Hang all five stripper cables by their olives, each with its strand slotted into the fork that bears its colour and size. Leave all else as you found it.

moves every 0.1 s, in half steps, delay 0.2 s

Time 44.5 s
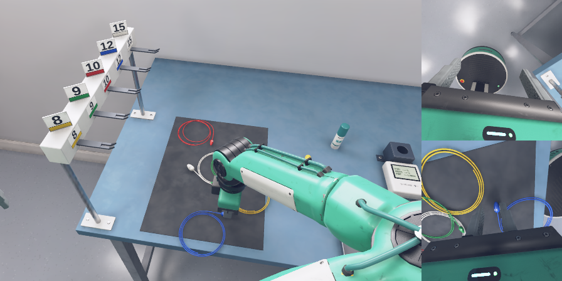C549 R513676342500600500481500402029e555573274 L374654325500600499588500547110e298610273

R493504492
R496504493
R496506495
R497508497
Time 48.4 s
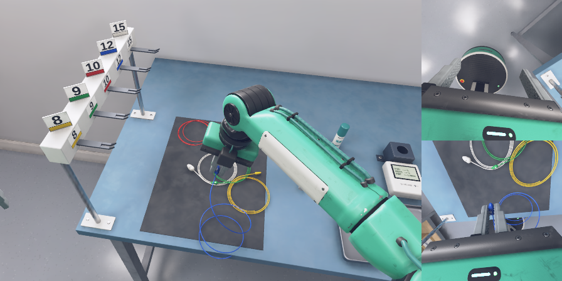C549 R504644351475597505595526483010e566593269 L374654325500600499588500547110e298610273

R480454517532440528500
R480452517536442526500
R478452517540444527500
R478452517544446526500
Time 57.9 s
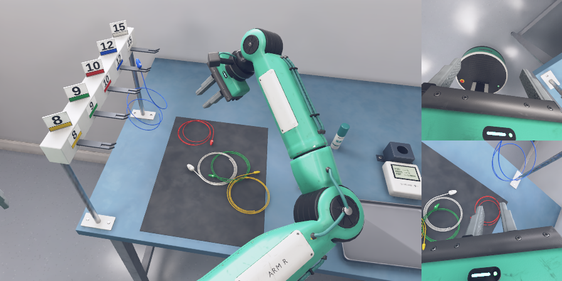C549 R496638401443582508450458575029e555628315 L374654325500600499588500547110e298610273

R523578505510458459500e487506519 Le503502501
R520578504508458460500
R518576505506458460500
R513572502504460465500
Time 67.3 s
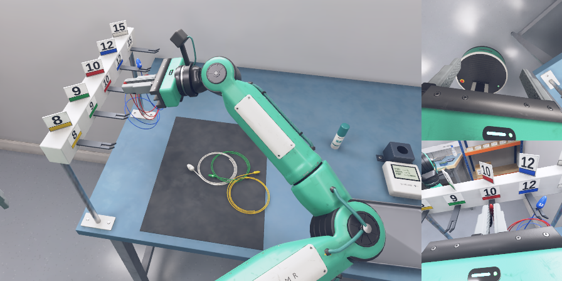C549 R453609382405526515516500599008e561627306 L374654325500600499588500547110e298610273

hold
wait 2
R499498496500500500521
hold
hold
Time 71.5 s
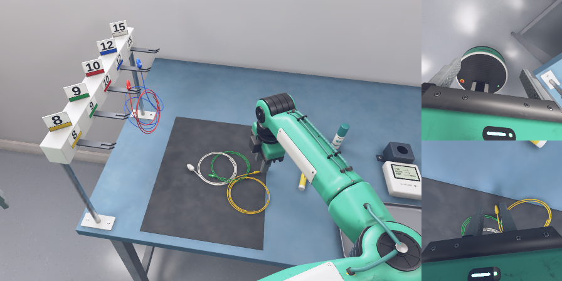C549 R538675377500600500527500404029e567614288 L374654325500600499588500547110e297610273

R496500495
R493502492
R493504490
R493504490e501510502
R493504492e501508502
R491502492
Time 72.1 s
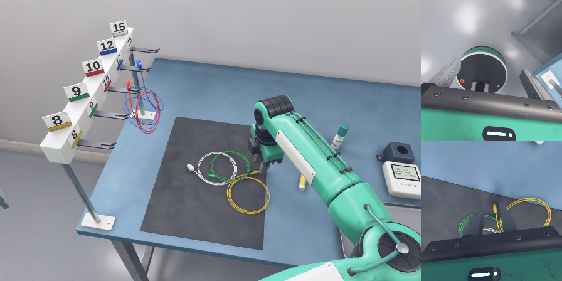C549 R537677375500600500527500404029e568615287 L374654325500600499588500547110e297610273

R493502492
R493504492
R494506494
R497506497
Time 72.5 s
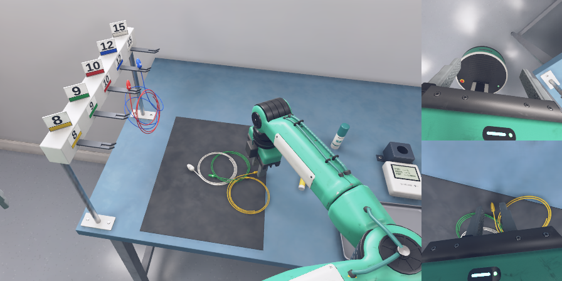C549 R536678374500600500527500404029e568615287 L374654325500600499588500547110e297610273

R499508498
R499508498
R499508496
R499508496
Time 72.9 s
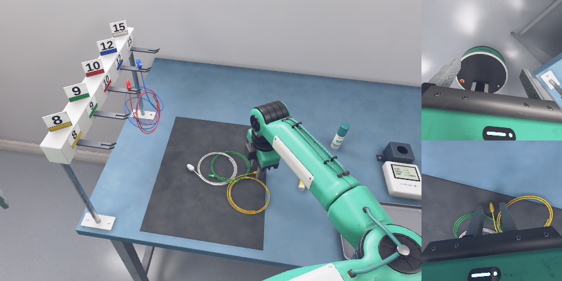C549 R535680374500600500527500404029e568614287 L374654325500600499588500547110e297610273

R499508498
R499498498
hold
hold
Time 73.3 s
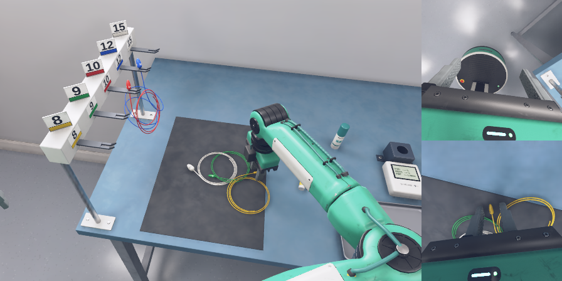C549 R535681374500600500527500404029e568614287 L374654325500600499588500547110e298610273

hold
hold
hold
hold
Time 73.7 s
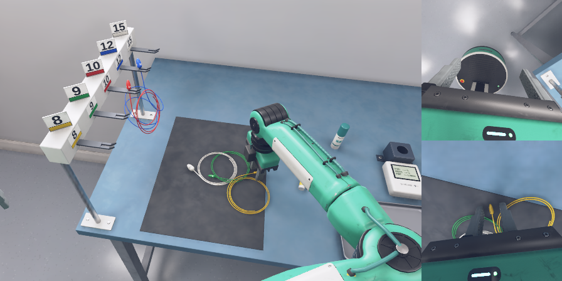C549 R535681374500600500527500404029e568614287 L374654325500600499588500547110e298610273

R499498498502500499471
hold
hold
hold
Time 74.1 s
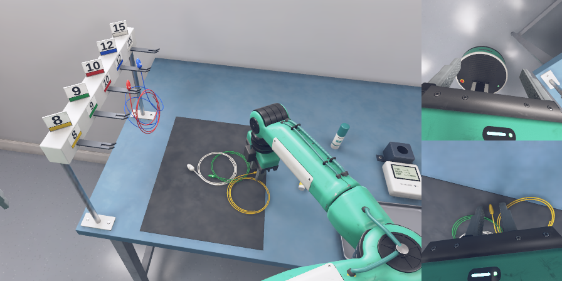C549 R535681374500600500527500404022e568614287 L374654325500600499588500547110e298610273

R499498498500500500500
R499494498
R497488499
R497476499500494500500
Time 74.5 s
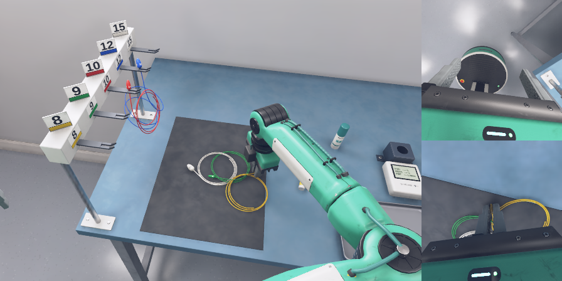C549 R535681374500600500527500404006e568614287 L374654325500600499588500547110e298610273

R497462497500486500500
R494446495500474500500
R487432493500460500500
R480424490499446498500
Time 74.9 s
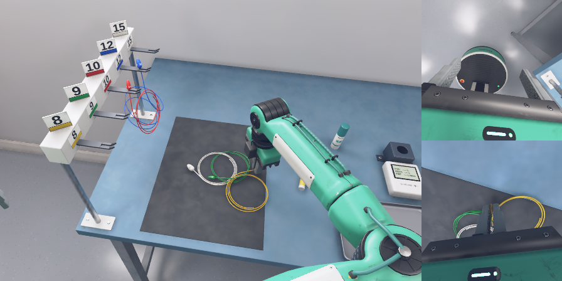C549 R534675374500600500534500406006e568614287 L374654325500600499588500547110e297610273

R470418486500434500500
R462420480501430504500
R459426477504432507500
R457432476507434515500
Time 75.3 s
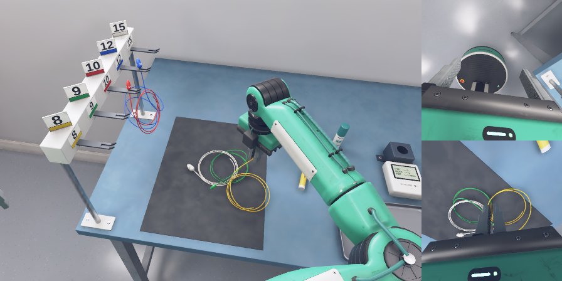C549 R530659372499600500570501429006e568615287 L374654325500600499588500547110e297610273

R452434473509436520500e503510495
R449438472512438525500e505516490
R447442471518438530500
R446446469520440531500
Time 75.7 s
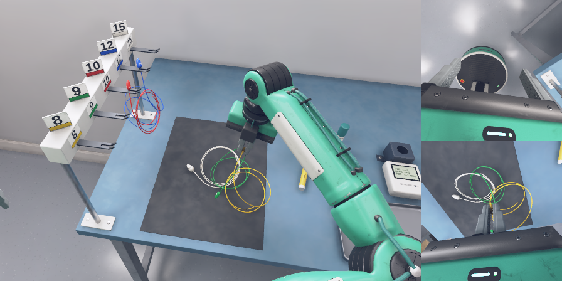C549 R520645367487599503594514470006e568616286 L374654325500600499588500547110e298610273

R446448469522442531500
R442448468527442531500
R441448466531444532500
R441450466537446530500
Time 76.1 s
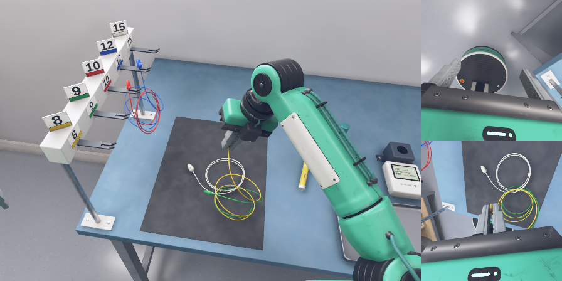C549 R509634361463592507592536516006e570618281 L374654325500600499588500547110e298610273

R440452464539448530500
R439452465541452529500
R437454466544454528500
R437456466548456527500
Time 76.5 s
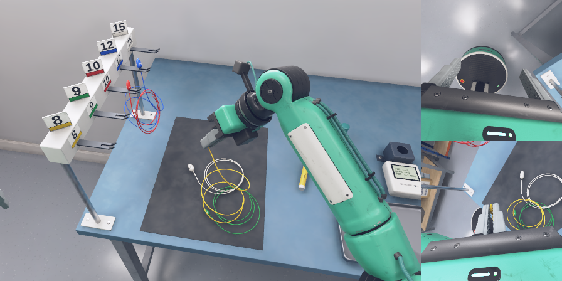C549 R496624354440579511568544559006e571621276 L374654325500600499588500547110e298610273

R439458465551458528500e503534491
R437460467553462527500
R435462468553468527500
R430464470546476527500
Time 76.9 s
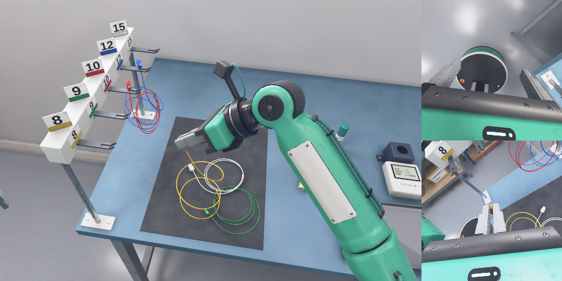C549 R483615347421560514536527589006e572627273 L374654325500600499588500547110e298610273

R429468474536482528500
R433474479526488528500
R439480486514494525500
R453486490508498518500
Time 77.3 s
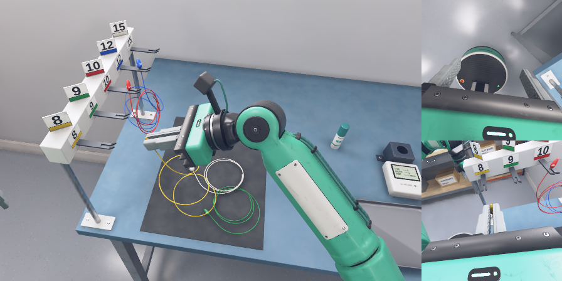C549 R467608341408535515517502599006e572633273 L374654325500600499588500547110e298610273

R467490494504500511500
R484494495
hold
hold
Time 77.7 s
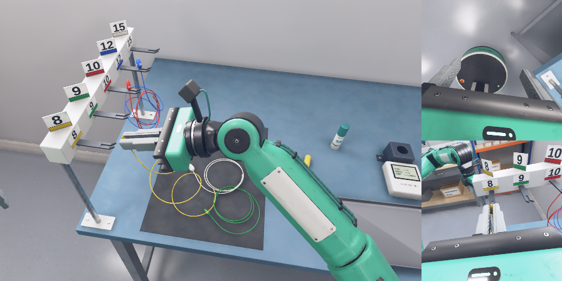C549 R459606340405526515516500599006e572634274 L374654325500600499588500547110e298610273

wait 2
R497498499
R493500498
R489502499
R484502501
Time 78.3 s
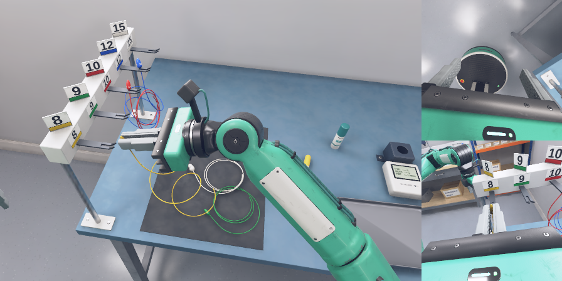C549 R459606340405526515516500599006e572633275 L374654325500600499588500547110e298610273

R479502500
R477502501
R477500501
R477500501
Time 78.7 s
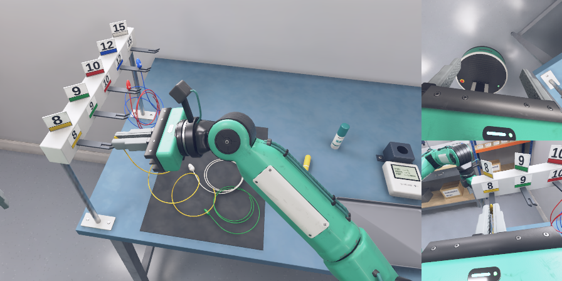C549 R455607341405526515516500599006e571632277 L374654325500600499588500547110e298610273

R477500501
R477500501
R479500500
R483502499
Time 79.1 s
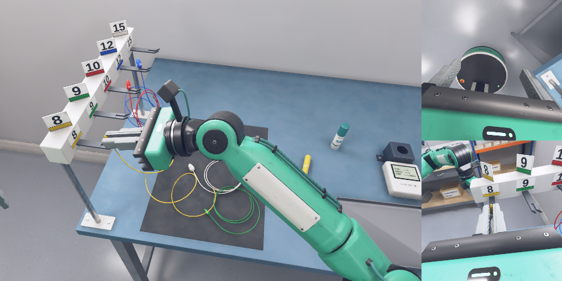C549 R451607342405526515516500599006e570631281 L374654325500600499588500547110e298610273

R489506497
R493506498
hold
R499500498
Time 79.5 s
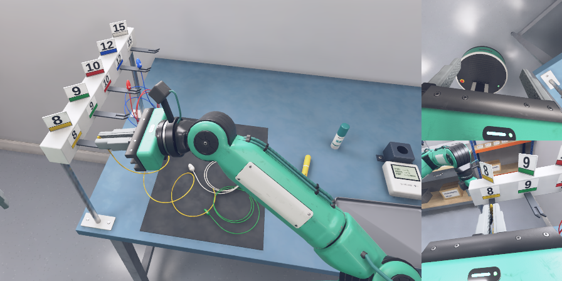C549 R448609342405526515516500599006e570630284 L374654325500600499588500547110e298610273

hold
R499498496
hold
R499498496500500500523
hold
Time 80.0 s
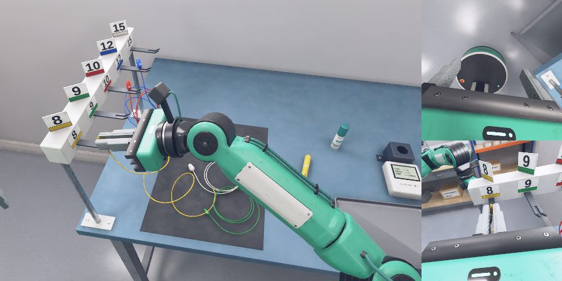C549 R448609342405526515516500599006e570630284 L374654325500600499588500547110e298610273

hold
hold
hold
R505496496
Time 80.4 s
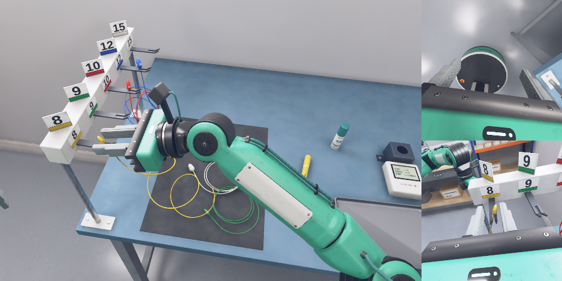C549 R448609342405526515516500599029e570630284 L374654325500600499588500547110e298610273

R515494495
R531492492
R543490491499500498500
R556494493493502492500
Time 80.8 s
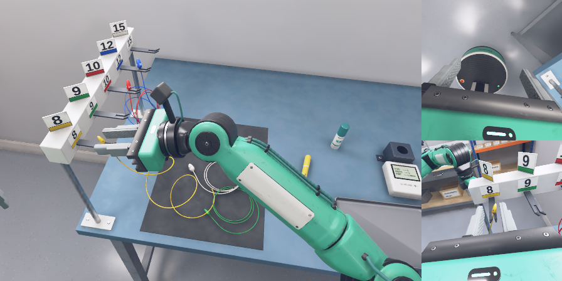C549 R449609342405526515516500599029e570630282 L374654326500600499588500547110e298610273

R566500498485504486500
R569514507479508479500
R566526517473510473500e501494497
R560538529469512470500e499486515
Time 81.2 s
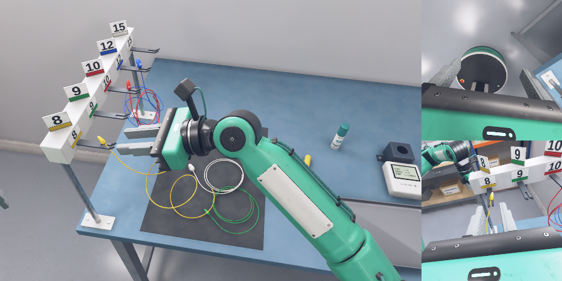C549 R461608341406532515518504598029e572632275 L374654325500600499588500547110e298610273

R553548540469514468500
R546556544470516465500
R538560547472518465500
R534562548472520465500
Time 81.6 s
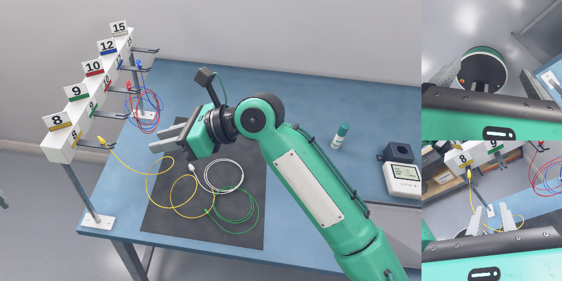C549 R474616348417553514528520594029e572629276 L374654326500600499588500547110e298610273

R530564549475522466500
R526566548476522465500
R523570547476524465500
R521570546478526465500
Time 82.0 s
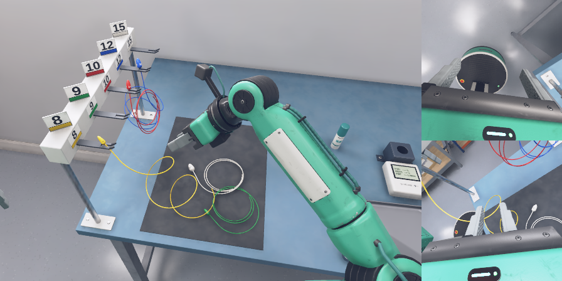C549 R482629358435575511547529583029e570625284 L374654326500600499588500547110e298610273

R520572544480526464500
R517572541482526464500
R516576539484528463500
R513578534487528464500
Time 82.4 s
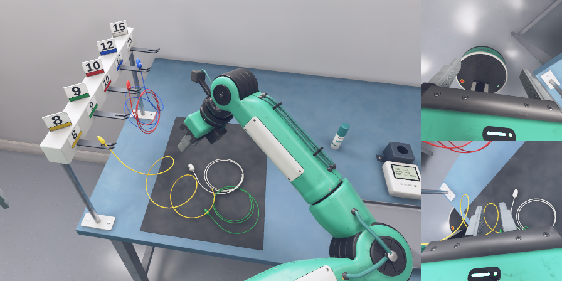C549 R487647370461592506570526566029e564625299 L374654325500600499588500547110e298610273

R511578528489528464500
R509570520492524467500
R505558515495522472500
R502542508496516480500
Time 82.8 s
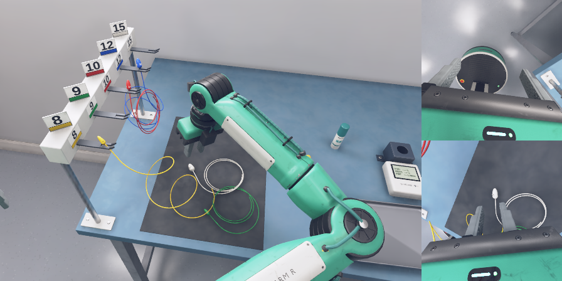C549 R490662377484599502586513550029e560627308 L374654326500600499588500547110e298610273

R501524502498510488500
R501510497500504494500
hold
R499498498
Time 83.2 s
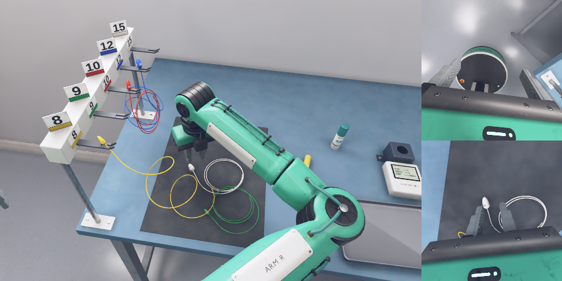C549 R491672379499600500592501539029e556630314 L374654326500600499588500547110e298610273

hold
hold
hold
R496502493500498500500
R490508488500496500500
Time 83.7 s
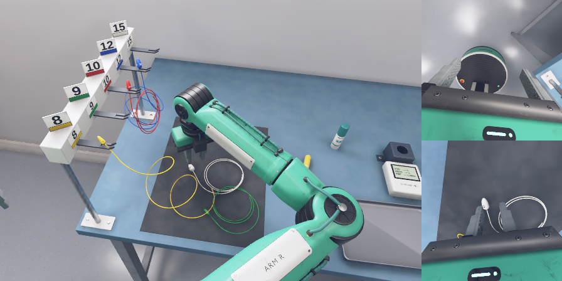C549 R491673379500600500592500539029e556630314 L374654325500600499588500547110e298610273

R487518485500494500500
R485524486500492500500
R490524488
R494522494
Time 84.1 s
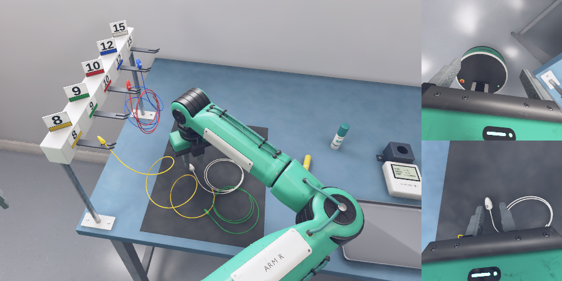C549 R489676377500600500591500542029e556631314 L374654325500600499588500547110e298610273

R499516496
R499510498
R499504498
hold
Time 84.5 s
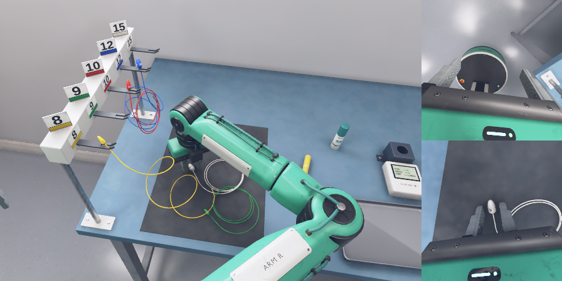C549 R488680376500600500590500543029e556631313 L374654325500600499588500547110e298610273

hold
hold
R499498498500500500471
hold
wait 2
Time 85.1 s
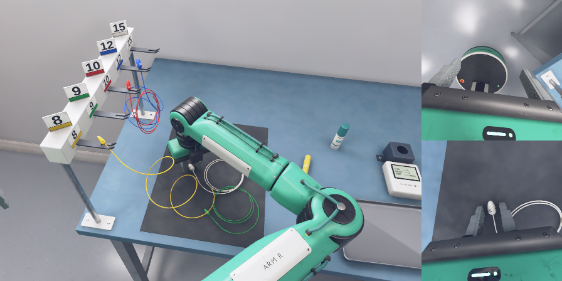C549 R488681376500600500590500543026e556631313 L374654325500600499588500547110e298610273

R499494496
R499490496
R499480498501498502500
R500466500501494502500
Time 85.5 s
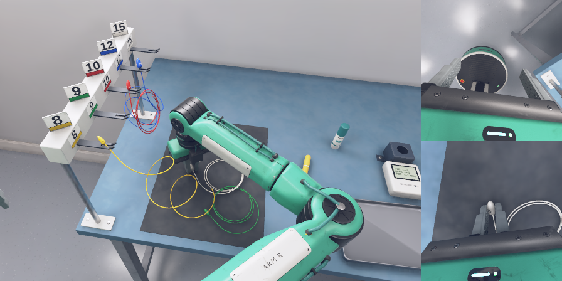C549 R488681376500600500590500543013e556631313 L374654325500600499588500547110e298610273

R498448501502490506500
R497432505504484511500
R499422509506480519500
R499418515508476527500
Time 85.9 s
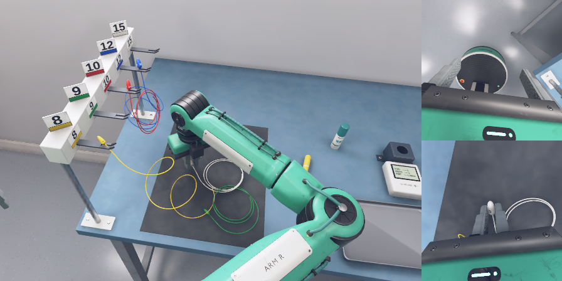C549 R488674377498600500588502547013e556630313 L374654326500600499588500547110e298610273

R498416520510474532500
R498418526513474536500
R497420530515474535500
R496424533515474535500
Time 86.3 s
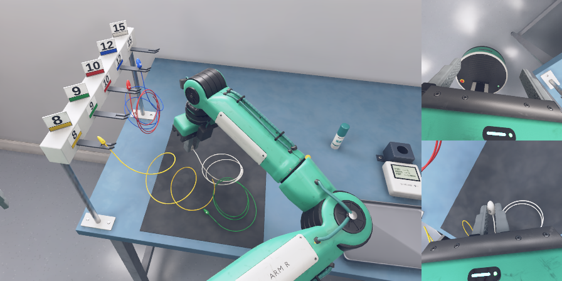C549 R488658380479598504578514561013e558628311 L374654325500600499588500547110e298610273

R495424537518476536500
R496426541520478536500
R495428544522478535500
R491430545524478535500e484500522
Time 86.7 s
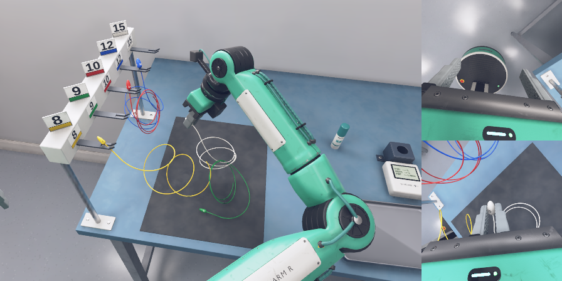C549 R487642388453588508559525577013e558628310 L374654325500600499588500547110e298610273

R490432547525480534500e483498524
R488434548525482534500e481498527 Le503500501
R486438548525484534500
R483436552527486533500
